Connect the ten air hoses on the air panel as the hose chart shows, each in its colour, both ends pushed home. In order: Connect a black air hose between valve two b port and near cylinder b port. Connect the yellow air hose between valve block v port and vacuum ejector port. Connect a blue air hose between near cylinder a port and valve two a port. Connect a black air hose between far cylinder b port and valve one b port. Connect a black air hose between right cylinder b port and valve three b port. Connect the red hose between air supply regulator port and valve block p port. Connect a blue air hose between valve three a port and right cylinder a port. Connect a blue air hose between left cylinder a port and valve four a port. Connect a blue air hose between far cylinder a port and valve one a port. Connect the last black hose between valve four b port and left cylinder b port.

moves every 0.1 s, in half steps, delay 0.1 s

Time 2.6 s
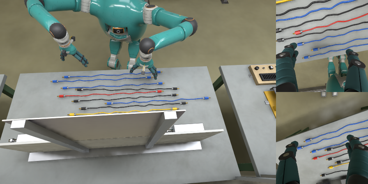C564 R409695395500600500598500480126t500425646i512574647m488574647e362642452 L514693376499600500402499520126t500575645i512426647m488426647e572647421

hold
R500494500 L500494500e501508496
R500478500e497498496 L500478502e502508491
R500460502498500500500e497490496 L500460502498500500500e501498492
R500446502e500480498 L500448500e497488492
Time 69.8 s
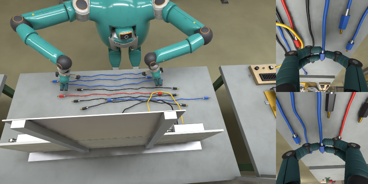C564 R392716368466594496512500401008t500486630i512509630m488514631e354645415 L542715379534594500499500600008t500515630i512492631m488487632e589646406

R516400501500490500500e505462505 L492398499502518500500e498444511
R529402501500484502500e513464494 L497400496502522500500e497432517
R540412499502480502500 L505410495500526500500e505436526
R558440495502474502500t500515490i500488493m500485492 L519438492500532500500
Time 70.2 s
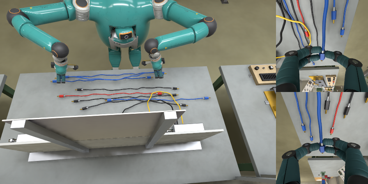C564 R396694368466594493521500402008t500486630i512509630m488514631e355637416 L540693378533594496514500599008t500515630i512492631m488487632e589633409

R570468493502470502500m500486492 L530468488502534500500
R572486493502470502500t500515491i500489494 L538484485502534500500
R570492491502472502500e538484462 L540488484500534500500
R576492492502470502500e546476461 L536490487500532500500
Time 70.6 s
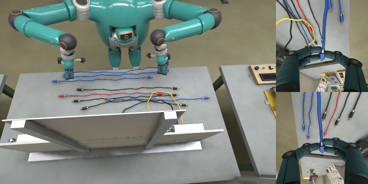C564 R410685366467594487541502409008t500486630i512509631m488514631e362635408 L546683376531594488538499593008t500515630i512492631m488487632e594629416

R586490492502466502500e554472460 L532492488500528500500
R590492491502464502500e559478458 L530494488500526500500
R592488489500464500500e562484460 L532490488498526500500
R590492491500464502500 L534492488500528500500
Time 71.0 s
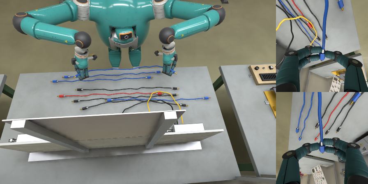C564 R428683364470593481562504422008t500486630i512509631m488514631e374630399 L553681373528594482557499582008t500515630i512492631m488487632e600629423

R590492491502464502500e567482467 L534492488500530500500
R592488489502464500500e571472475 L536490487500530500500
R592488491500464500500e567480477 L538492487500530500500
R590492491500464502500 L538492487500530500500
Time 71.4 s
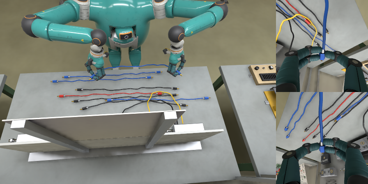C564 R448681362475593474581506441008t500486630i512509631m488514631e389626391 L561679370523594476574499567008t500515630i512492631m488487632e605630431

R590488489500464500500 L536488485500530500500
R590492489502462502500 L534494488500530500500
R590490489502462502500 L532490488500528500500
R590490491500464500500 L531492490500526500500
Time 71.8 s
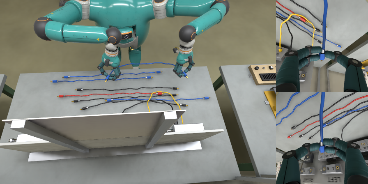C564 R468679360481593469594508466008t500486630i512509631m488514631e404625386 L569677367517594472587499549008t500515630i512492631m488487632e609630438

R586490490500464500500 L530492488500526500500
R573490490500468502500e557494498 L534490488500530500500
R562492493500474500500 L536490487500532500500
R550494495500478500500 L533492490500528500500
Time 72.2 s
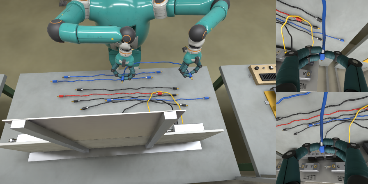C564 R486677357489594466599509492008t500486630i512509631m488514631e419625384 L576675364510595469596499529008t500515630i512492631m488487632e611631443

R542496496500482500500 L524494489500524500500
R530498496500488500500 L517496493500516500500
R520498498500492500500 L509498496500510500500
hold
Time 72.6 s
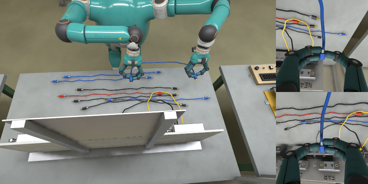C564 R496676356493594466599510505008t500486630i512509631m488514631e426625384 L581674362504595468599500512008t500515630i512492631m488487632e612631446

R502500500500498500500
L500500500
hold
B501500500
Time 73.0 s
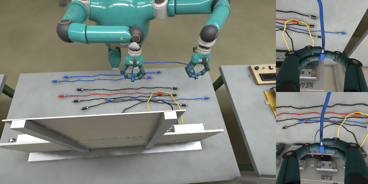C564 R497676356493594466599510508008t500486630i512509631m488514631e427625384 L582674362503595468600500510008t500515630i512492631m488487632e612631446

B509497500
B523491500
B537485500
B545482500
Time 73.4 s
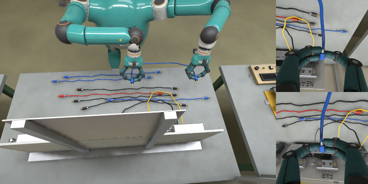C564 R496675351493593465599510507008t500486630i512509631m488514631e425625380 L580673357503594467599500510008t500515630i512492631m488487632e611631442

B546482500
B539485500
B526490500
hold
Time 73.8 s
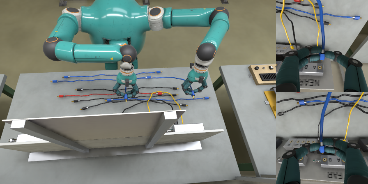C564 R489676330494594466599510507008t500486630i512509631m488514631e419625361 L574674336504595468599500510008t500515630i512492631m488487632e605631422

hold
hold
hold
hold
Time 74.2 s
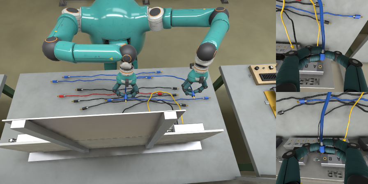C564 R489675331493594465599510507008t500486630i512509631m488514631e418625358 L574674337504595467599500510008t500515630i512492631m488487632e604631420

hold
hold
hold
hold
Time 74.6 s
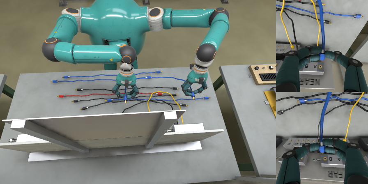C564 R489676330493594466599510507008t500486630i512509631m488514631e418625358 L574674336504595468599500510008t500515630i512492631m488487632e604631420

hold
hold
R501506496 L499500496
R500514490 L501502492
